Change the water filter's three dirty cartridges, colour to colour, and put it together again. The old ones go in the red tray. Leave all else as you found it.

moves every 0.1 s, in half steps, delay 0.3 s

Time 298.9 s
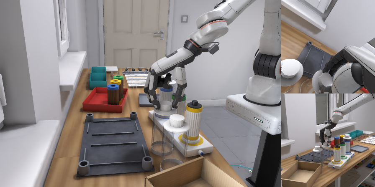C519 R523571436500600500400500505038t521532677i534591679m509592679r486557594l470555585e631465497

R500496502500502500500i496474491m499477490r500500496l501501496
R500476502r500501496
R500450502500498500500r500501496l500501497
R500420502498488500500
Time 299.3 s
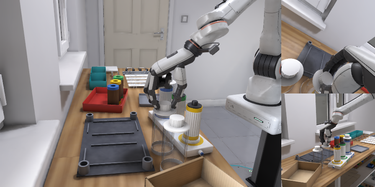C519 R523572436500600500400500506034t521538676i534593678m508593678r486557589l470556580e631465497

R502404502498476500500r500501496l500501497
R502398502500464500500
R502398502500456500500r500501497l500501497
R500398502500454500500r499501497
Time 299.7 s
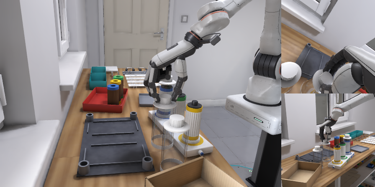C519 R523563436500600500400500503034t521538676i534593678m508593678r486558585l470558576e634464499

R500398502498454498500
R502404504498452498500r499502499
R505410510498450498500
R509422515498450498500
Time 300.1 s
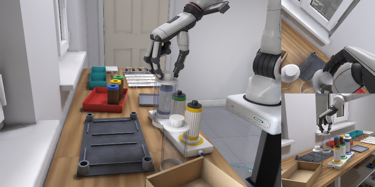C519 R523541436499600501404500473034t521538676i534593678m508593678r486559581l469559573e640463505

R514440525498446498500
R517458535498444498500
R522474542498444498500
R526484548498442498500
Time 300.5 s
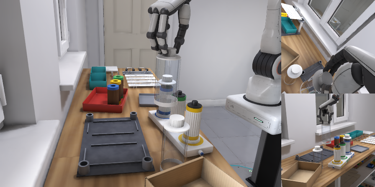C519 R524523437500600501420500440034t521538676i534593678m508593678r485560580l469559572e640462507

R529492554498438498500
R529496556500436496500
R531500559502434496500
R532500561502432496500
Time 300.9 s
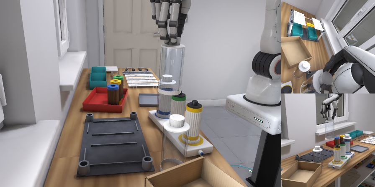C519 R528517446499600500452500412034t521538676i534593678m508593678r485560580l469559572e638463508

R534500561501432494500
R531500559501436494500
R529504554501440494500
R522516540501454494500
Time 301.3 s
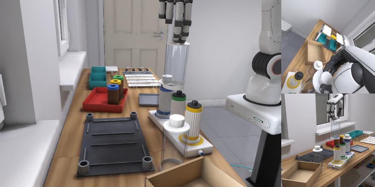C519 R534516458497600500500500400034t521538676i534593678m508593678r485560580l469559572e632464509

R514524525503472494500
R509516513
R505504506504496496500
hold
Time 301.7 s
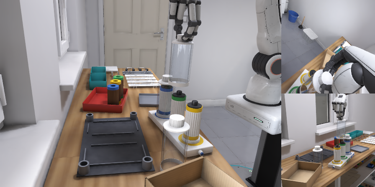C519 R540518469498600498542499409034t521538676i534593678m508593678r485560580l469559572e625466509

R502500500
hold
hold
R504498502
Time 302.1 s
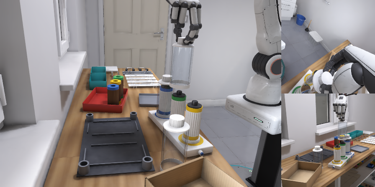C519 R541520470500600500548500412034t521538676i534593678m508593678r485560580l469559572e623466509

hold
R504498502
hold
hold
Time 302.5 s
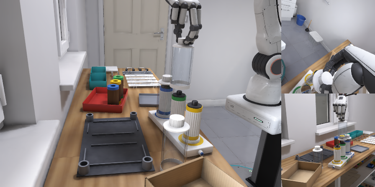C519 R541520470500600500548500412034t521538676i534593678m508593678r485560580l469559572e623466509

R502516500
R502536500502498502500
R504558500502488502500
R504570500500480500500
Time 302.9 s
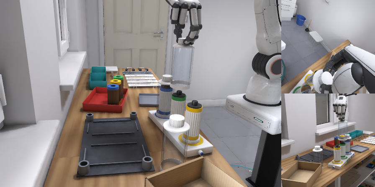C519 R541521470500600500547500412034t521538676i534593678m508593678r485561580l469559572e623466509

R502582500498478500500t505549481m500478491r500501499
R500584502498478500500
R502584502500482500500
R502580502500490500500
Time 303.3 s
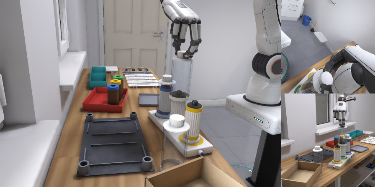C519 R541535470500600501556501417034t521538676i534593678m508593678r485561580l469559572e622467508

R502568500500496500500
R502550502
R502526502
hold
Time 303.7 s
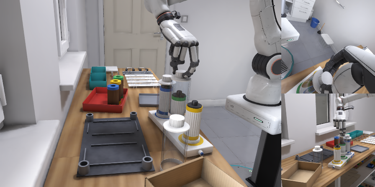C519 R541554470500600501565501424034t521538676i534593678m509593678r486561580l469559572e616469507

hold
hold
hold
hold
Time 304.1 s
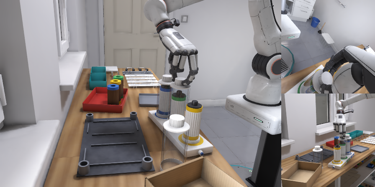C519 R541559470500600501565501424034t521538676i534593678m509593678r486561580l469559572e615470506

R500494502
hold
hold
hold
R502502500
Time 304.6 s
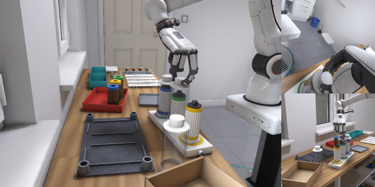C519 R541559470500600501565501424034t521538676i534593678m509593678r486561580l469559572e615470507

R504506500
R504508500
R502504500
R502504500
R502504502
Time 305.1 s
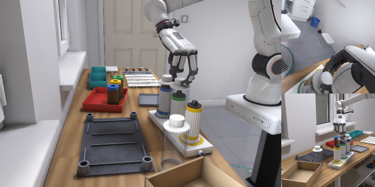C519 R541560470500600501565501424034t521538676i534593678m509593678r486561580l469559572e615470506

R502506502
R502506502
hold
hold
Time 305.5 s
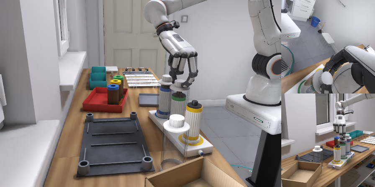C519 R541561470500600501565501424034t521538676i534593678m509593678r486561580l469559572e614470506

R502502500500526500500t505543484i497476492m499481492
R502502500500554500500t504536488i497480493m499485494
R502500500500576502500t503531491i497483495m499487495
R502498502500590502500t503528492i497485495m500489496
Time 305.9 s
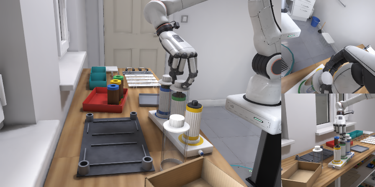C519 R541562470500600501563501422034t521537677i534593678m509593678r486561580l469559572e614470506

R502498502500596502500t503526493i498485496m500490497
R502498502500596502500i498486496
R502498502500586504500t504532491i497483495m499488496
R502498502500580504500t504536489i496482494m499486495
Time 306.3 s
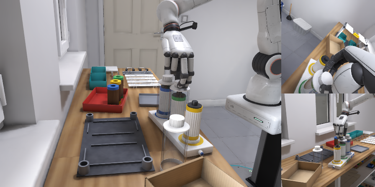C519 R541562470501600502509501400035t521537677i534593678m509593678r486561580l469559572e627465510

R502500502500570504500t504537488i497481494m500485494
R502500500500558504500
R502500500500548502500
R502500502502546502500
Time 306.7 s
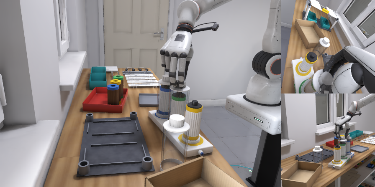C519 R541562470502600501448501415035t521537677i534593678m508593678r486561580l469559572e647462511

R502500502502546502500t506535489
R502500502502542502500
R502500502502538500500
R502502502502538500500
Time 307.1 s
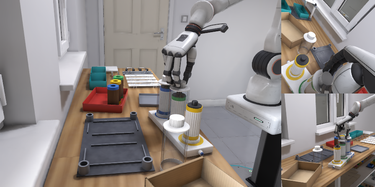C519 R541562470501600500420501440034t520537677i535592678m509593678r486561580l469559572e658462513

R502502502502538500500
R502500502502538500500
R502502502502538500500
R502502502502540502500i496481494m499486495
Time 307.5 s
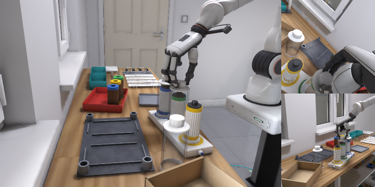C519 R541562470501600500406501466034t521537677i535592678m509593678r486561580l469559572e663462515

R500500502502542500500
R500500502502542500500
R500500502502546500500
R500500502502558500500
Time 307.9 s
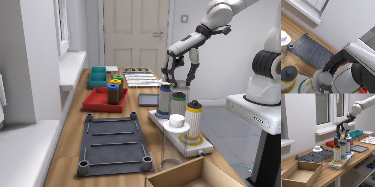C519 R541562470500600499400500494034t521537677i535593678m509593678r486561580l469559572e663463517

R500500502502572500500
R500500502502582500500
R500500502502592500500
R500498502502596498500
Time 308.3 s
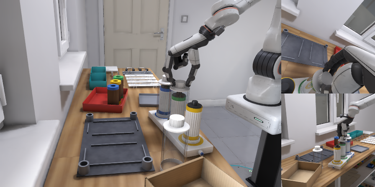C519 R541562470500600499406501534034t522537677i535593678m509593678r486561580l469559572e658462516

R500498502502596498500
R500498502502596498500
R500498502502596498500
R500498502500596498500
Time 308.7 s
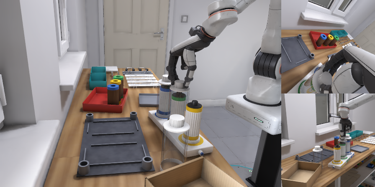C519 R541562470500600499449500586034t522537677i535593678m509593678r486561580l469559572e643462506

R500498502500596498500
R500498502500598498500
R500498502498596498500
R500498502498586498500
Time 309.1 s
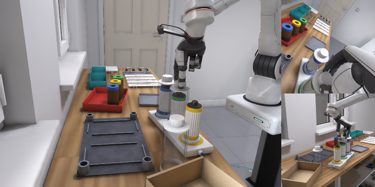C519 R541562470499600500519500598035t521537677i535593678m509593678r486561580l469559572e625468493

R500498502498572498500
R500496502498546498500
R500496502498520498500
hold
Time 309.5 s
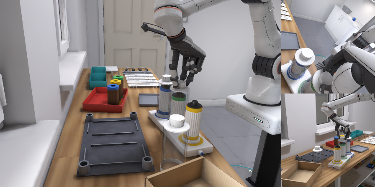C519 R541562470499600501576500565034t521537677i535593678m509593678r486561580l469559572e610475490

hold
R500494502t503523494i498487496m500491497
R500490502500498500500t501505499i499497499m500498499
R500490502500496500500t500499500i500501500m500501500
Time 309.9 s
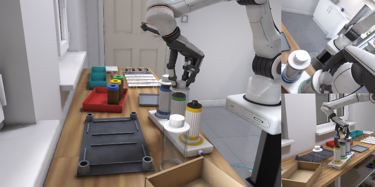C519 R541562470500600500585500553034t521537677i535593678m509593678r486561580l469559572e607476491

Rt500499500i500501500m500501500
Rt500498500i500501500m500501500
R502498502500494500500t500498500i500502500m500501500
R502500502500470500500t500494499i499507499m500506499r500499502l500499502
R502500502500442500500t500492500i499510500m500511499r500500505l501496504
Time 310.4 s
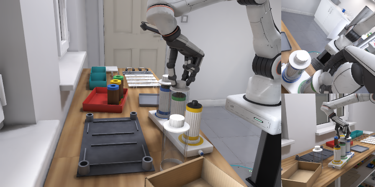C519 R541561470500600500584500554039t521535677i535595679m509596679r486561579l469559572e607476491

R504500500500418500500t500494500i499508500m500508499r500498505l501497507
R502498502500402500500t500498500i500503500m500503500r500497509l501499504
R502498502500396500500l501500503
R502498502500394502500r500501505l501500502
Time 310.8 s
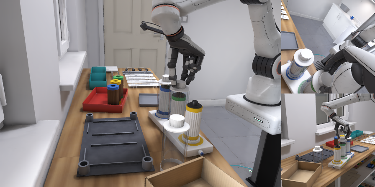C519 R541561470500600500570500572051t521530676i534602678m509602678r486560582l469557574e611474490

R502498502500396502500r500500503l500500502
R502498504500396502500r500500503l500500502
R502498504500394502500l500500502
R504498502500394502500r500499501l501500503
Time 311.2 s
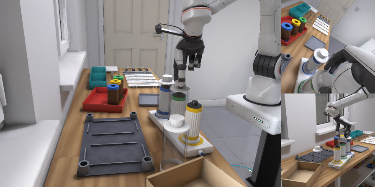C519 R541561470501600500501500600056t521528676i534605678m509605678r486558591l470556580e626467494

R504500502498398502500
R502500502498402500500l501500502
R502498502498418502500
R502498502496438502500
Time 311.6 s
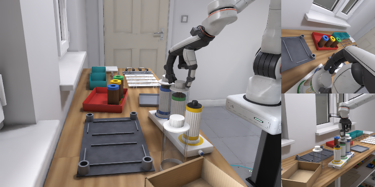C519 R541561470501600501429500571056t521528676i534605678m509605678r486557594l469556583e646462508

R502500502496448502500
R500500502498450500500
R500500502498454500500
R500498502496460500500
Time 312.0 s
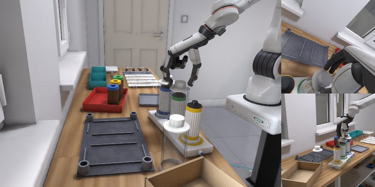C519 R541561470501600501401501517056t521528676i534605678m509605678r486557594l470556585e659462516

R502498502496464500500
R500498502498464500500
R500500502498462500500
R500500500498462500500
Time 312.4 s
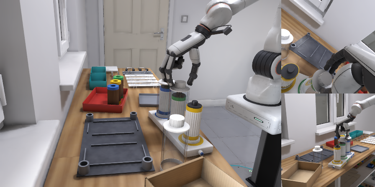C519 R541561470501600501402501482056t521528676i534605678m509605678r486557594l470556585e663463517

R500498500498462500500
R500498500498462500500
R500500502496460498500
R500500502496460498500
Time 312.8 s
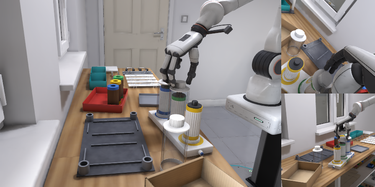C519 R541561470500600501411501455056t521528676i534605678m509605678r486557594l470556585e663462515

R498498500498458498500
R500498500498452498500
R500500502498442498500
R500500502498436500500
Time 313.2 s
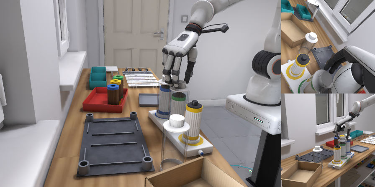C519 R541561470499600501428500431056t521528676i534605678m509605678r486557594l470556585e658462513

R498500500498428498500
R500500502500418498500
R500500502500410496500
R500500502500402496500
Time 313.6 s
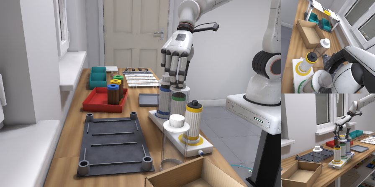C519 R541561470499600500463500407056t521528676i534605678m509605678r486557594l470556585e646462511

R500500502502404496500
R500500500502418496500
R500500500502442496500
R500502502502472496500
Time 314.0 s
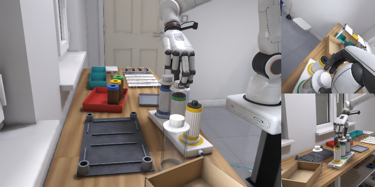C519 R541561470498600499529500404056t521528676i534605678m509605678r486557594l470556585e626465510

hold
hold
hold
hold
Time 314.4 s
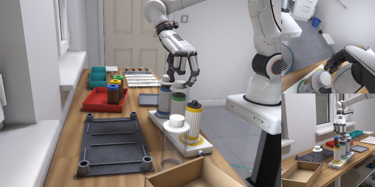C519 R541561470499600499568500426056t521528676i534605678m509605678r486557594l470556585e614470506

hold
R504498502
hold
hold
hold
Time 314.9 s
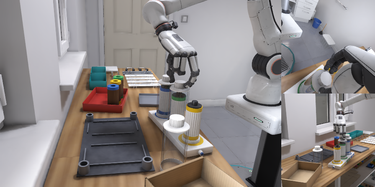C519 R541561470500600500567500426056t521528676i534605678m509605678r486557594l470556585e613470506

R502502502t500505500i500494500m500495500
Rt500510500i500489500m500489500
R502502502500502500500t500511500i500487500m500488500
Rt500510500i500494500m500494500
R502498500500502500500t500498500m500499500
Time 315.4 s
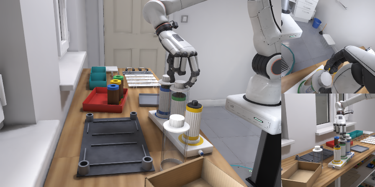C519 R541561470500600500567500426054t521529676i534604678m509604678r486557594l470556585e614470506

R502498500500506500500t502515496i498491497m500492497r500501498l500500498
R502500502500528500500t504534489i497482494m500483493r500500496l500500496
R502500502500552500500t505547482i496476492m499478490r500500496l501501496
R502498502500574502500r500500496l501501496
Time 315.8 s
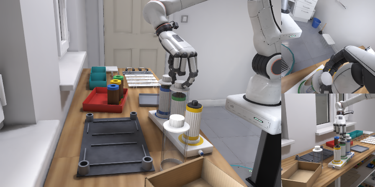C519 R541562470500600500566500425038t521536677i534595679m509595679r486557594l470556585e614470506

R502498502500590502500t506547482i496475492m499477491r500500496l501501496
R502498500500598502500r500501496
R502500500500596504500t506546482r500501496l500501497
R502500502500588504500t505543483i497477492m500480491r500501496l500501497
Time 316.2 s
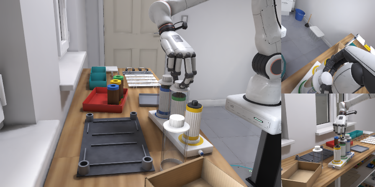C519 R541562470501600501537500407034t521538676i534593678m508593677r486557589l470557580e622467509

R502500502500580504500t504540486i498479494m500482493r499501496l500501497
R502500502500570504500t504536488i498481494m500484494r499501497l500501497
R502500502500558504500t504534489i497482495m499484494r499502498
R502502500500550502500t504531490i497483495m499485494r500502498l500501498
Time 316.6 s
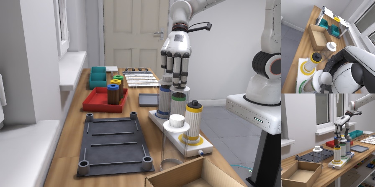C519 R541562470501600500468501405034t521538676i533593678m509593677r486558584l470558576e642462511

R502502502502548502500t504530491i497484495m499486495
R502502502502546502500t503528492i497485496r500502499
R502502502502542502500t503530491i497484495
R502502502502538500500t504534489i497482495m499484494
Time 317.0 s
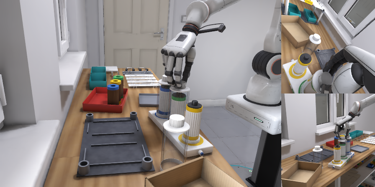C519 R541562470501600499429500430034t521538676i534593678m509593678r486560580l469559573e656462513

R502502502502536500500t504537487i497480494m499483493
R502502502502536500500t504539486i497479493m500482492
R502502502502538500500t504540486
R502502502504538500500m500481493
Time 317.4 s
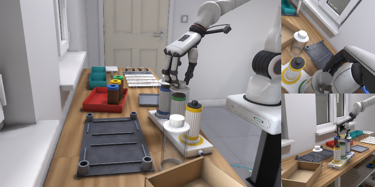C519 R541562470500600499410500456034t521538676i534593678m508593678r486561580l469560572e662462515

R502502502504540500500t505540486
R502502502502540500500
R500502504502540500500t505538487i496480494m499482493
R500502504502546500500t505536488i496481494
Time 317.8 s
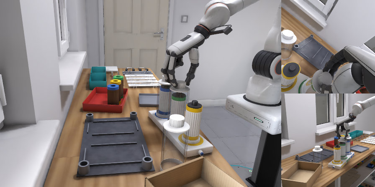C519 R541562470500600499402500482034t521538676i535592678m509593678r486561580l469560572e664463517

R500502502502558500500
R500502502502570498500i497481494m499484493
R500502502502582498500t503536488
R500502502502590498500
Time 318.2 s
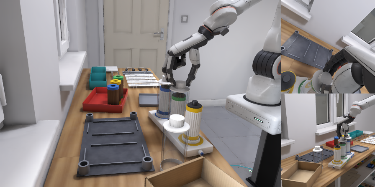C519 R541562470500600499400500509034t522538676i534593678m509593678r486561580l469560572e661462517

R500500502504596498500
R500500502504598498500
R500500502502596498500
R500500502500596498500
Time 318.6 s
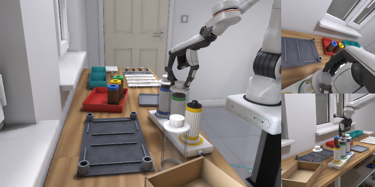C519 R541562470499600499426500567034t521537676i534592678m509593678r486561580l469559572e648462510

R500500502500598496500
R500500502500596496500
R500500502500596498500
R502500502500596498500
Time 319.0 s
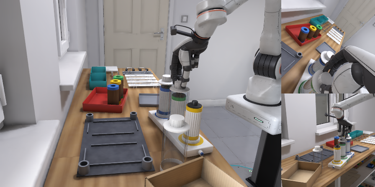C519 R541562470498600500489500599034t521537676i534592678m509593678r486561580l469559572e630466496

R500500502498588498500
R500498502498572498500t505537488
R502498502498546498500
hold
